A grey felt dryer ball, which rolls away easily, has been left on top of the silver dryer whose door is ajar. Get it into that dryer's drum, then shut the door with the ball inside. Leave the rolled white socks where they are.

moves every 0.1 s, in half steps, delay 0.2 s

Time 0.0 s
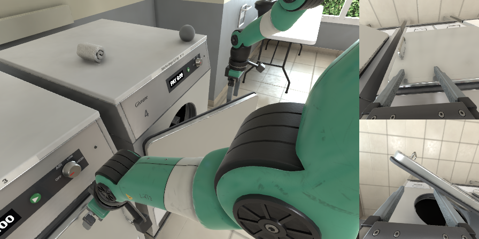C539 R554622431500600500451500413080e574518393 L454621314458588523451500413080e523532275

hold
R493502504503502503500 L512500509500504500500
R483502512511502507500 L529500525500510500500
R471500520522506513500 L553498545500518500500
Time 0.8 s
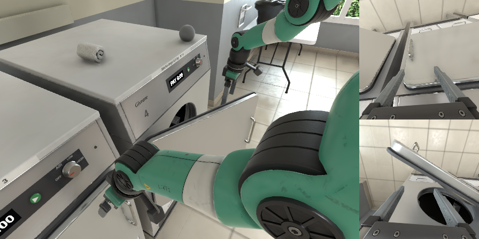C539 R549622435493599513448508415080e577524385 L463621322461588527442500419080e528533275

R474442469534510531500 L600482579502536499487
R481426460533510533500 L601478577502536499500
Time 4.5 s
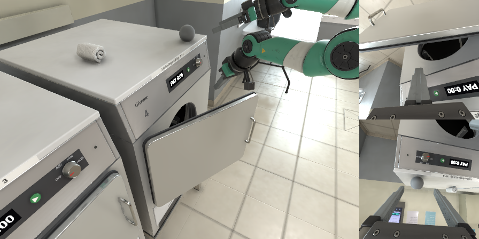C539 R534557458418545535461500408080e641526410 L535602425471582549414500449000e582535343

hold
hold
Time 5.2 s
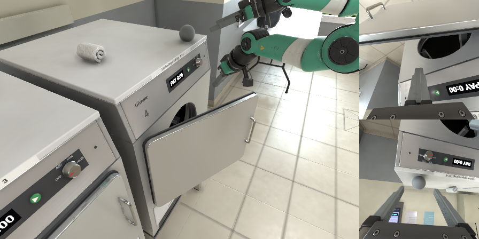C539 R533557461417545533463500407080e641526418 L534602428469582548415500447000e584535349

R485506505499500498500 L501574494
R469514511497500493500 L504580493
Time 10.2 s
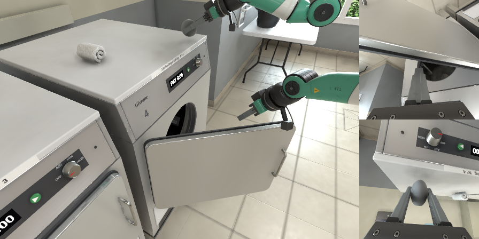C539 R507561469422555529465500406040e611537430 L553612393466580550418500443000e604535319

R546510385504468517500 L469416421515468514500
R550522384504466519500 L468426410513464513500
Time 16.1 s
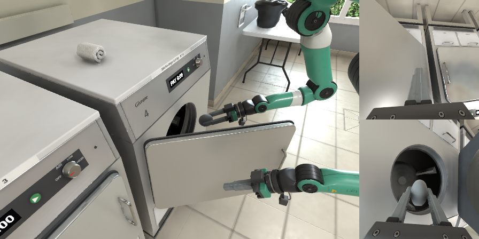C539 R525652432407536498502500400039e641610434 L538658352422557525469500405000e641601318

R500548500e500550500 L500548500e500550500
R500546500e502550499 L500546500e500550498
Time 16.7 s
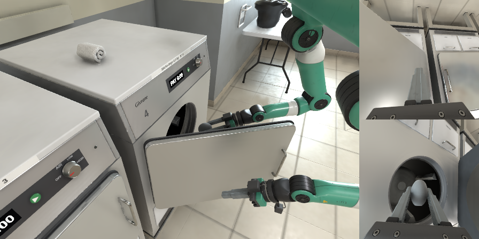C539 R525664432407536498502499400039e641623434 L538671352422557525469500405000e641614318

hold
hold
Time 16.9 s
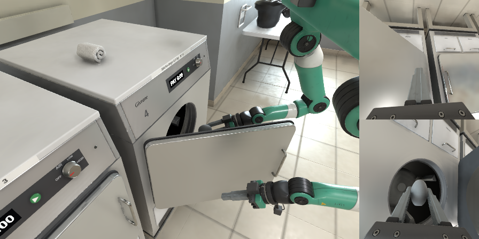C539 R525667432407536498502499400039e642626434 L538673352422557525469500405000e641617318

hold
hold
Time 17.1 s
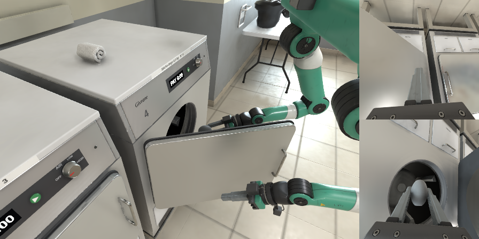C539 R525667432407536498502499400039e642627434 L538674352422557525469500405000e642618318

R500506500 L500506500
R500518500e500518500 L500518500e500518500
R500530500e500530500 L500530500e500530500
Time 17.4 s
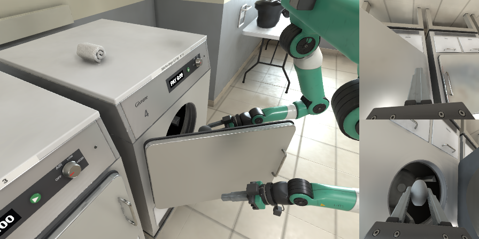C539 R525668432407536498502500400039e642627434 L538674352422557525469500405000e642618318

R500532500e500536498 L500532500e500536500
R500520500 L500520500
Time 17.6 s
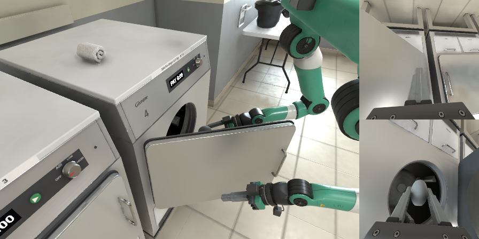C539 R525669432407536498502500400039e641627434 L538675352422557525469500405000e641619318

hold
hold
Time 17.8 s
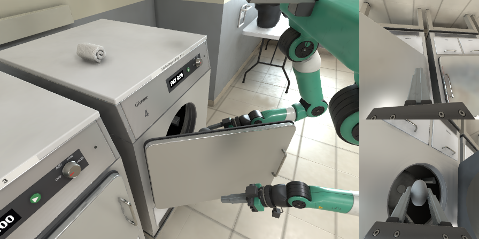C539 R525672432407536498502500400039e642631434 L538678352422557525469500405000e641622318

R500502500
hold
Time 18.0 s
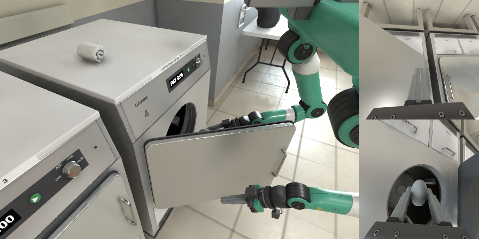C539 R525673432407536498502500400039e642632434 L538679352422557525469500405000e642623318

hold
R476504498501500494500
R449510498500500490500
R417516497502498484500
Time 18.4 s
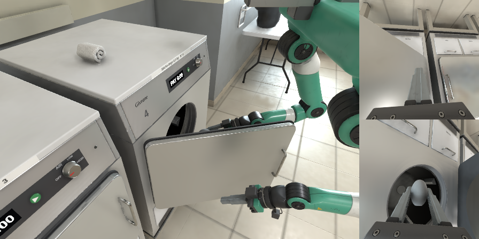C539 R525673432407536498502500400039e642632434 L538679352422557525469500405000e641623318

R397520494500498482500
R386522494501500478500
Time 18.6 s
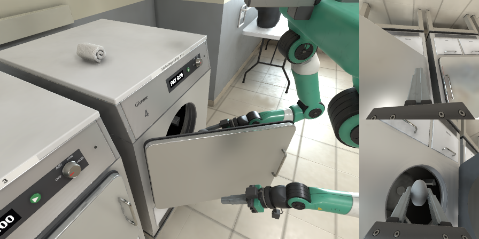C539 R522674432407538498502500400039e638634434 L539679352422557525469500405000e641623318

R382522495501500478500
R384526497502500476500
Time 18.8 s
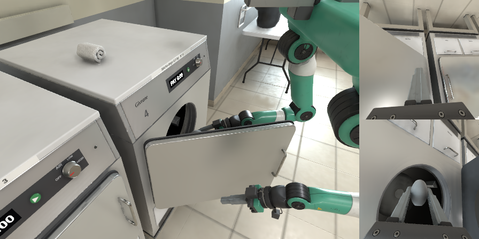C539 R516675432409541498502500400039e630638434 L538679352422557525469500405000e641623318

R385532501502500476500
R388540506500502473500
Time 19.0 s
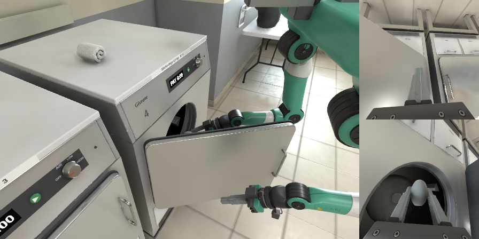C539 R506677431412547498503500400039e618641434 L539679352422557525469500405000e641623318

R390548511500504473500
R400554515500504473500
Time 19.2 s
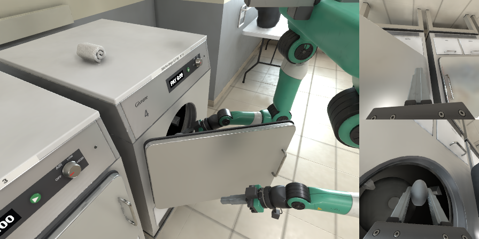C539 R493680431416555498503500400039e605642433 L538679352422557525469500405000e642623318

R411558518502504474500
R434558517502504476500
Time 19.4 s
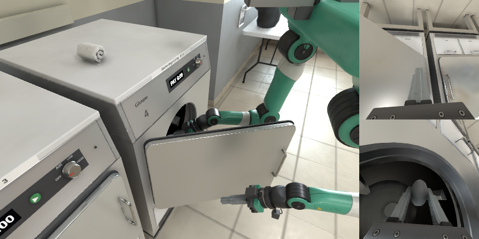C539 R485683432420560498502500400039e593642433 L538679352422557525469500405000e642623318

R455554516502504476500
R476552513499504477500
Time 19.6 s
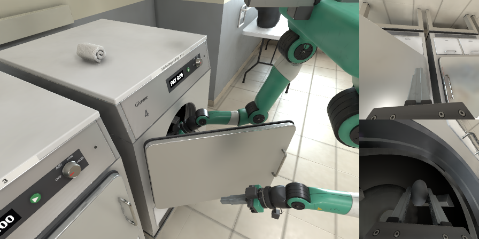C539 R474689433426567499501500400039e581639434 L538679352422557525469500405000e641623318

R487552511499504477500
R495548511499502479500
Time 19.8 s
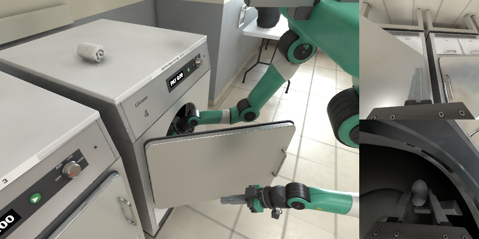C539 R470694435431572501499500400039e572636434 L538679352422557525469500405000e641623318

R496542509500502482540
R499528506
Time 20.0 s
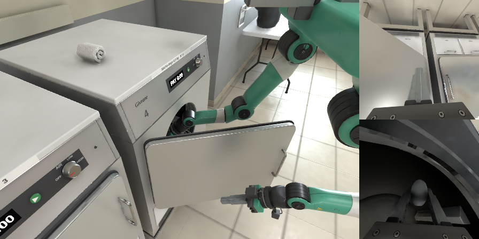C539 R468697436435576501499500400039e566633434 L538679352422557525469500405000e641623318

R499516504
R500506500500500498500
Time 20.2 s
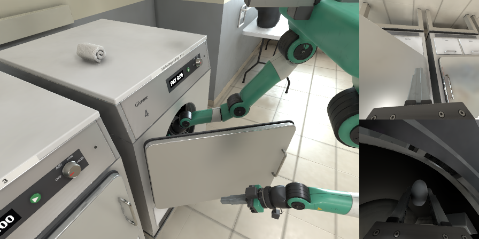C539 R468703437441580501498500400039e561630435 L538679352422557525469500405000e641623318

hold
R500500500
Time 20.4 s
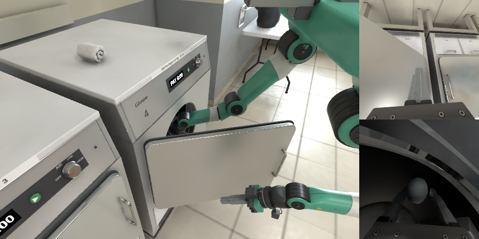C539 R468704437442582502497500400066e559629435 L538679352422557525469500405000e641623318

hold
hold
